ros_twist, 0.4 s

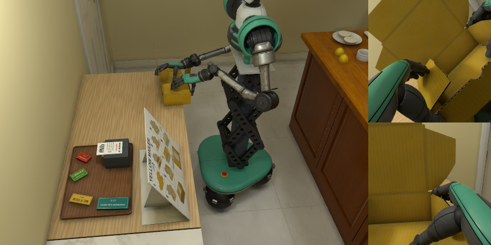R 453 -88 920, 55 59 -60, 83 -30 47, 96, tips 21 -13 123, 21 99 126, 4 106 126, -13 107 122, -28 105 102. L 363 95 960, 39 0 -92, -90 19 -38, 96, tips 15 11 123, 21 -103 125, 4 -106 125, -13 -107 122, -28 -103 103. Base. Camera 501 1681 2126, -7 -75 -66, -100 9 0

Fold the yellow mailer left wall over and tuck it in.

right_twist: {linear: {x: 0.000, y: 0.000, z: 0.000}, angular: {x: 0.00, y: 0.00, z: 0.00}}
right_gripper: {position: 0.096}
right_thumb: {thumb_x: 0.004, thumb_y: 0.000, thumb_z: 0.001}
right_index: {index_x: 0.000, index_y: 0.000, index_z: 0.000}
right_middle: {middle_x: 0.000, middle_y: 0.000, middle_z: 0.000}
right_ring: {ring_x: 0.000, ring_y: 0.000, ring_z: 0.000}
right_little: {little_x: 0.000, little_y: 0.000, little_z: 0.000}
left_twist: {linear: {x: 0.000, y: 0.000, z: 0.000}, angular: {x: 0.00, y: 0.00, z: 0.00}}
left_gripper: {position: 0.083}
left_thumb: {thumb_x: 0.000, thumb_y: 0.000, thumb_z: 0.000}
left_index: {index_x: 0.000, index_y: 0.007, index_z: 0.002}
left_middle: {middle_x: 0.000, middle_y: 0.000, middle_z: 0.000}
left_ring: {ring_x: 0.000, ring_y: 0.000, ring_z: 0.000}
left_little: {little_x: 0.000, little_y: 0.000, little_z: 0.000}
cmd_vel: {linear: {x: 0.000, y: 0.000}, angular: {z: 0.000}}
